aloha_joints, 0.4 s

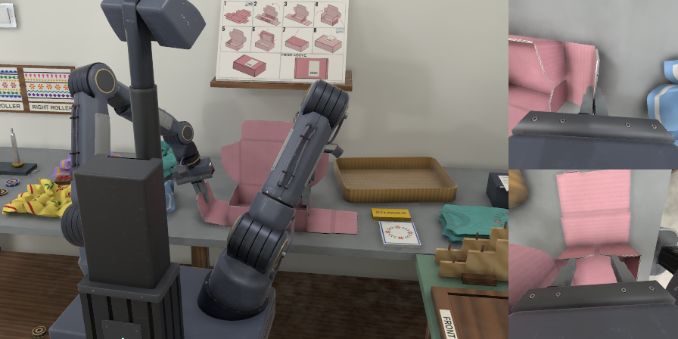R joints 7 27 10 93 -28 63 -80, 486 -254 78, 2 -1 -100, -100 -8 -2, 63. L joints -21 30 -4 105 -6 39 26, 456 50 51, 12 -28 -95, -6 96 -29, 2. Torso joints 388. Base. Camera -1016 -443 801, 90 21 -39, 22 -98 -1
[-0.369, 0.530, -0.069, 1.841, -0.103, 0.681, 0.446, 0.02, 0.130, 0.463, 0.177, 1.622, -0.491, 1.106, -1.397, 0.58, 0.388, 0.000, 0.000, 0.000]

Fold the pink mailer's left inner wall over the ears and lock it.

[-0.777, 0.709, -0.234, 1.543, -0.372, 1.143, 0.807, 0.00, 0.137, 0.483, 0.173, 1.622, -0.490, 1.100, -1.402, 0.58, 0.387, 0.000, 0.000, 0.000]
